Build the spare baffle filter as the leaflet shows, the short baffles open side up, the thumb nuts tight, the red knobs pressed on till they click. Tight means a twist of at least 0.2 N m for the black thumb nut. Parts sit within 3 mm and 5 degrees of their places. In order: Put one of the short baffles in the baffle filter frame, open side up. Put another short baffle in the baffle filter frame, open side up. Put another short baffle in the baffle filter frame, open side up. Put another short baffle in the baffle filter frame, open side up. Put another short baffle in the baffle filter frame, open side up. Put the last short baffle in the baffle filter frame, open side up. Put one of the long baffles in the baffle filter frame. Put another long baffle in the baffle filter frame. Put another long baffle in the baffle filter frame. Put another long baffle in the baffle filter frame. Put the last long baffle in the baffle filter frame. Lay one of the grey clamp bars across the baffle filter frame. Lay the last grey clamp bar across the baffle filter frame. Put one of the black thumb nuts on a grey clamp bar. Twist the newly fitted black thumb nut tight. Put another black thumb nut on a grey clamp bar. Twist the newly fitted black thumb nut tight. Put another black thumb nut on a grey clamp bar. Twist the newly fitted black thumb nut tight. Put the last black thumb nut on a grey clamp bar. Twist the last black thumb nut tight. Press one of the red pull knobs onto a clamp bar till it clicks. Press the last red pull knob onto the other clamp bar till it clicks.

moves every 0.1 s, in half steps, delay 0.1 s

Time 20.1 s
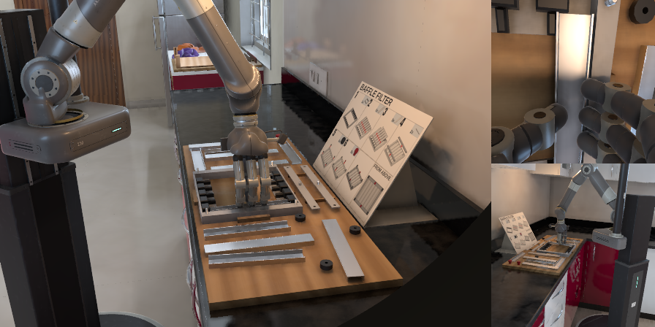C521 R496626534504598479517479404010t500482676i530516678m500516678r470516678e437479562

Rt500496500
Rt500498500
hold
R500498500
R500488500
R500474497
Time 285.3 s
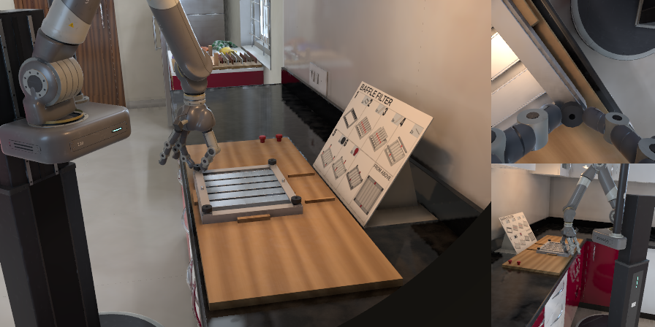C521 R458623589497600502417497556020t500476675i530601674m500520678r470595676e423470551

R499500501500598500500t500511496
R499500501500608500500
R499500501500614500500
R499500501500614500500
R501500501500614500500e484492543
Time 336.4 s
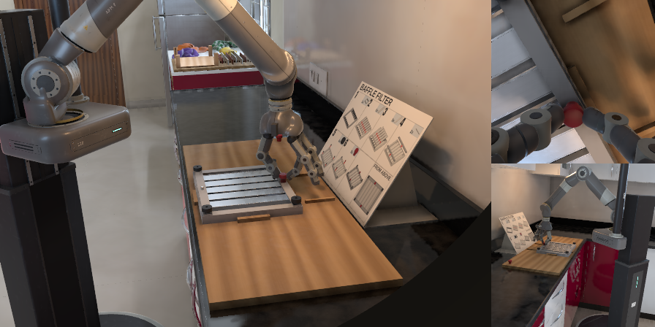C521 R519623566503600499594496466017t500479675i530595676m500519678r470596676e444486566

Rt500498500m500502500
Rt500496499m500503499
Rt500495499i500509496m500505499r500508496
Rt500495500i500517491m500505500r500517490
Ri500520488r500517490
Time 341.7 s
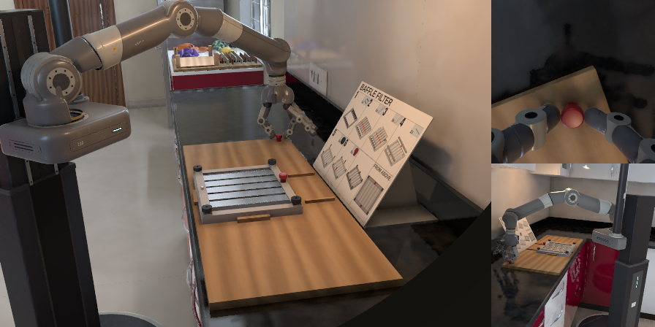C521 R522629674503600499597497475022t500475675i530622660m500521678r470624657e446525618

Rt500501500m500499500
Rt500503499i500502498m500494498r500499501
Rt500507498i500498501m500487495r500493506
Rt500510496i500494505m500482493
Rt500510496i500492506m500484493r500492506
Rt500512496i500494505m500484494r500492506
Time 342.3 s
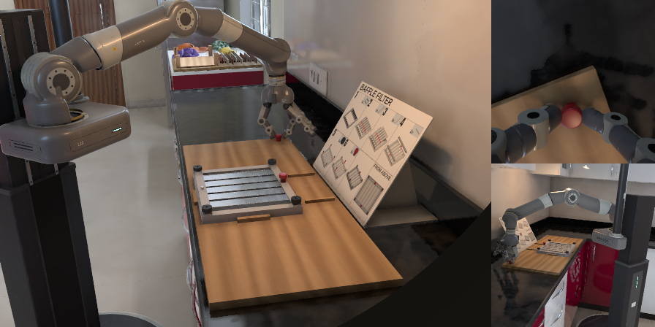C521 R522629674503600499597497476017t500477675i530615665m500518677r470619662e446525618

Ri500496503r500492506
Ri500498501r500492505
Ri500498501r500492505
Rr500492505
R499494499i500496502m500483493r500492505
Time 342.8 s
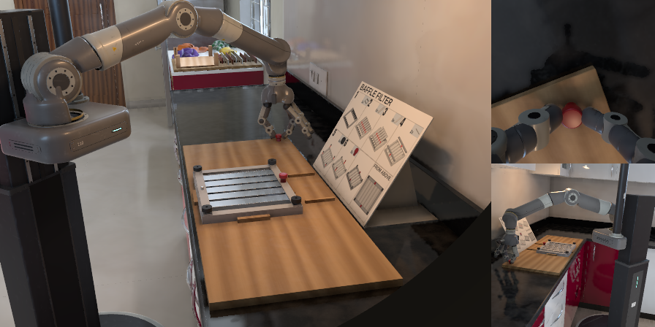C521 R522629674503600499597497476017t500478675i530608670m500518678r470608669e446525618

R499484499i500495503r500492505
R499468499
R497450494i500495503
R490442476
R477440449
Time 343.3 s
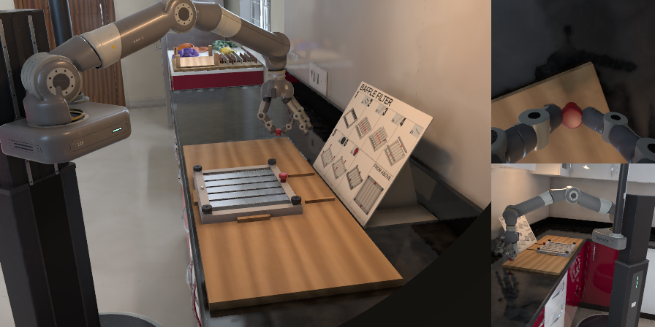C521 R521621673504600500597497476017t500478675i530602673m500518678r470598675e444517615

R463450426500502500500
R455468409
R452486400499502501500
R450494396499502501500
R449498395499504501500
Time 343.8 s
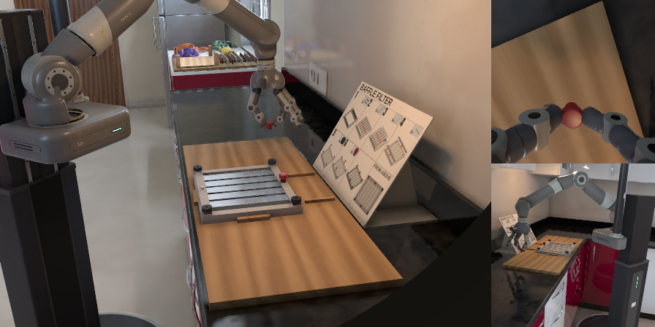C521 R512612653504600500597496475017t500478675i530601674m500518678r470598676e437495605

R449500395
R449500395499502501500
R449500395499502501500e467454457
R449500395499504501500
R449498395
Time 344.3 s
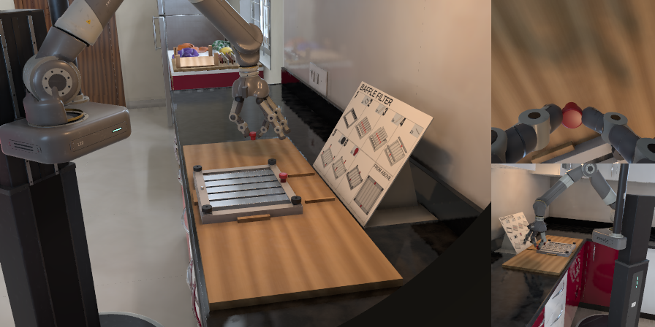C521 R496612621504600500596496472017t500478675i530601674m500518678r470598676e426476588

R449500395497502503500
R449500395499502501500
R450500396499504501500
R449500395
R449500395499502501500
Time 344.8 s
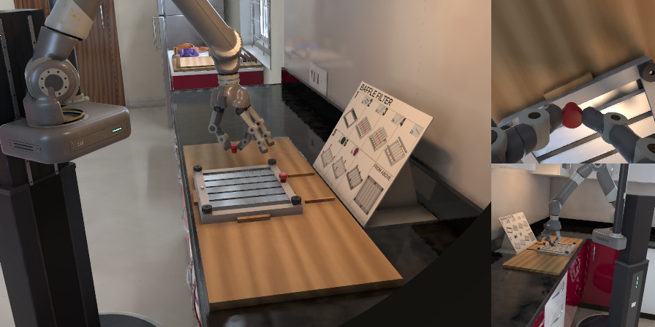C521 R484612595504600499595496470017t500478675i530601674m500518678r470598676e418468577

R449500395499504501500
R450500399
R455500406499502501500
R460502417499502501500
R468504433
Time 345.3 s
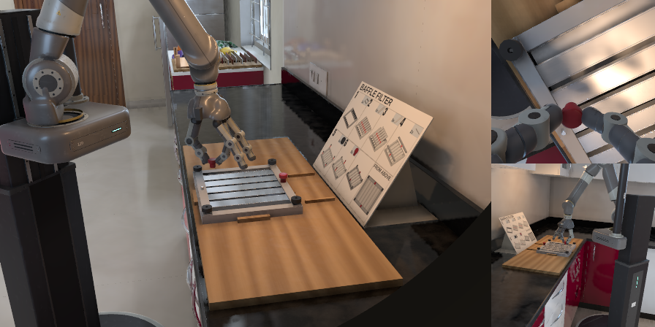C521 R469612565504600499594496467017t500478675i530601674m500518678r470598676e408462563

R477506452499502501500
R488508475
R496508490
hold
hold
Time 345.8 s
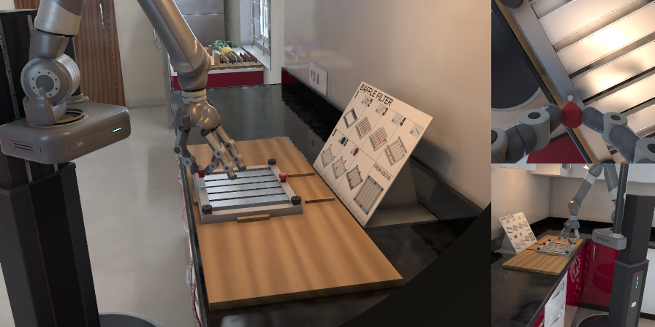C521 R465614556503600499594496466017t500478675i530601674m500518678r470598676e408462561

R500500500
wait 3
R500500500
hold
hold
R500514500t500513495m500480491r500501499
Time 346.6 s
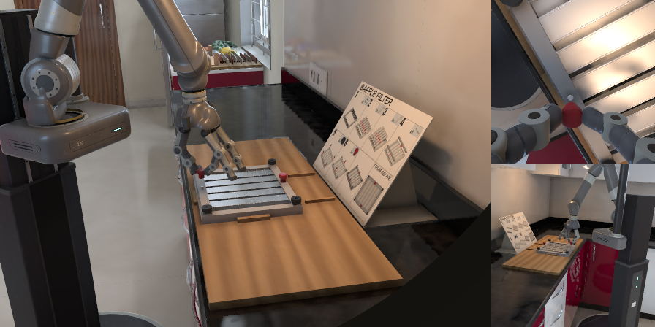C521 R465614556503600499594496466017t500478675i530601674m500518678r470598676e408462561

R500526500t500520492i500501499m500469485
R500528500t500522491i500500499m500467483
R499522501t500522490i500499500m500467483r500498500
R497516500i500497501m500466483r500497501
R500512500i500495502r500497501
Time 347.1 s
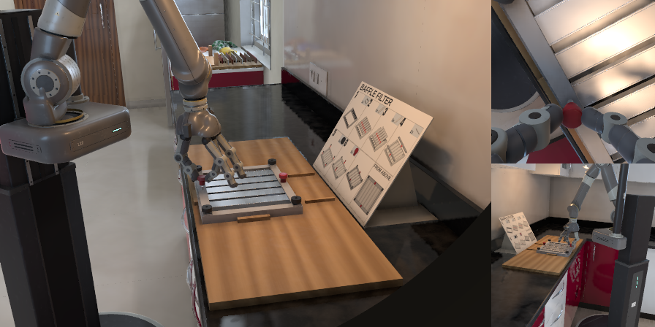C521 R465620556503600499594497466016t500478675i530600674m500517677r470598675e414464561

R500510500
R500510500
R500508500
R500506500
hold
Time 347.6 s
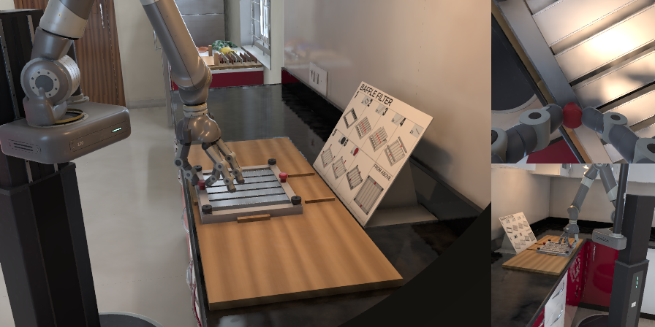C521 R465623556503600499594496466016t500478675i530596676m500518677r470595676e417466561

hold
R500506500
R500510500
R500512500
R500516500
R500516500
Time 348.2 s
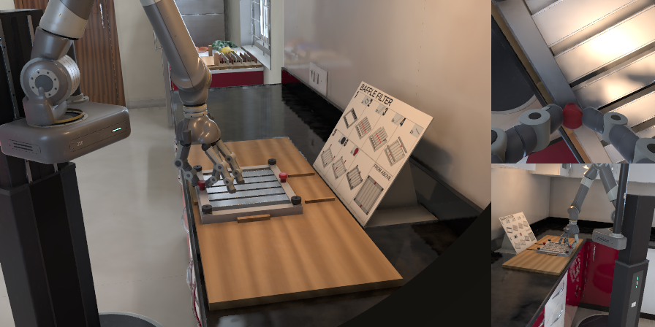C521 R464623556504600499594496466016t500479674i530596676m500518677r470595676e417466561

R501516499
R501518499
R500516500
R500510500
R500502500
R500498500
R500496500
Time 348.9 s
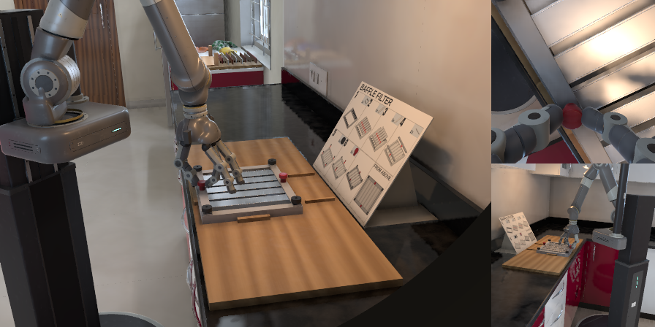C521 R465623556503600499594496466016t500478674i530596676m500517677r470595676e417466561

R500496500
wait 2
Rt500512496m500482493
Rt500501500m500499500
Rt500499500m500501500
Rt500498500m500502500
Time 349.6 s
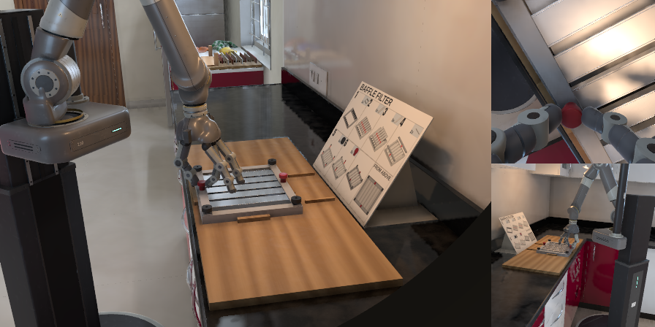C521 R465623556503600499594496466018t500477675i530596676m500518678r470595676e417466561

Rt500497499m500503499
Rt500497499m500503499
hold
Rt500498500i500511494m500504500r500511494
R499494499t500499501i500517491m500504501r500517491
R499486499t500499501i500517490r500517490
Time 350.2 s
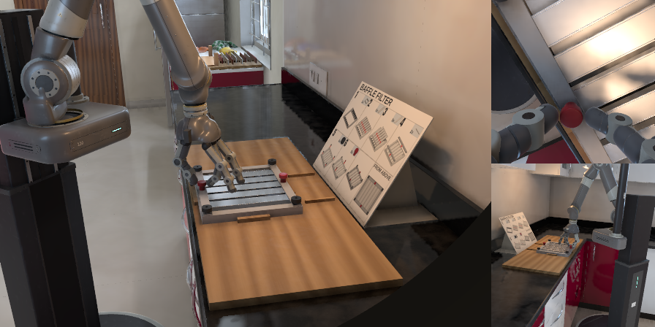C521 R465622556503600499594496466027t500473674i530600673m500523677r470600673e416466561

R500472500t500499501i500515490m500502501r500515490
R500458500i500513490r500513490
R500442500t500491500i500510492m500510500r500510492
R497426500t500491500i500507495r500507495
R496416499
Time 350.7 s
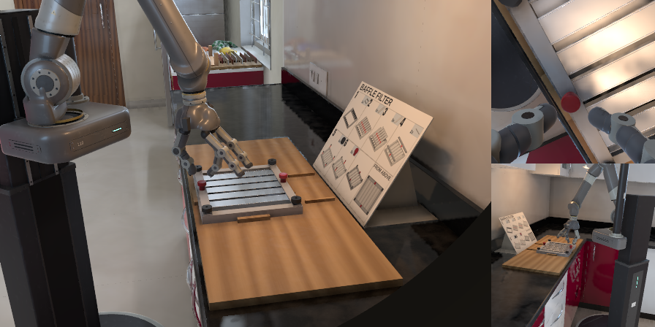C521 R464611556504600499594496466038t500468676i530622659m500530678r470622659e402460560

R493412499
R493420499
R493432499
R494450497
R496464499
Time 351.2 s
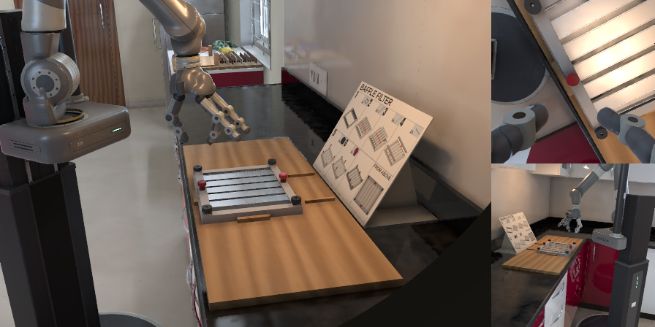C521 R463591556504600499594496466049t500463675i530625657m500535678r470624657e385457558

R497480500
R500492500
hold
hold
hold
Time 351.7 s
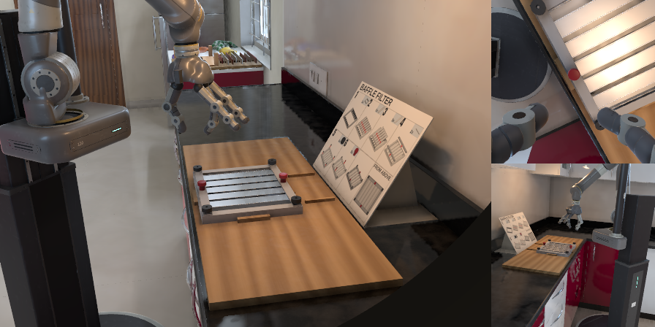C521 R462585555503600498594496466049t500463675i530625657m500535678r470624657e381457558

hold
hold
hold
hold
hold
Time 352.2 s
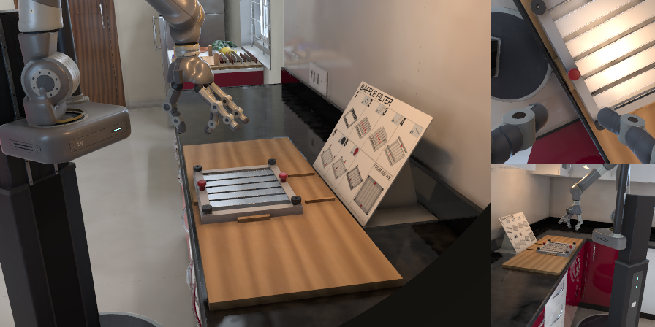C521 R462586555503600498594496466049t500463675i530625657m500535678r470624657e381457558

hold
hold
hold
hold
hold
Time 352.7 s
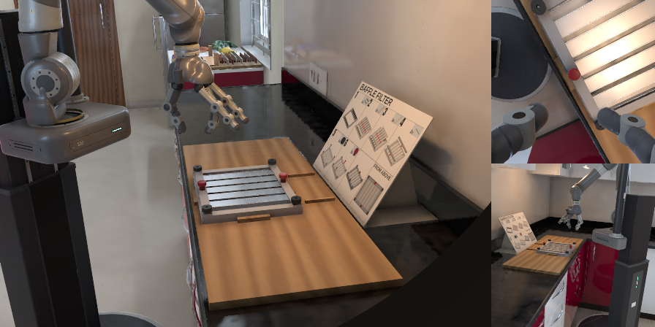C521 R462586555503600498594496466049t500463675i530625657m500535678r470624657e381457558

done
